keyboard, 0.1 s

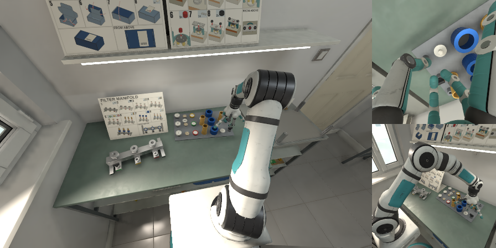R 296 701 624, -1 100 0, -18 0 98, 27, tips 0 -22 147, 111 -36 130, 12 17 147, -13 17 147, -111 -36 130. Base. Camera 817, 0 75 66, 100 0 0

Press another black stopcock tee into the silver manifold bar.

> d9 f1 w4
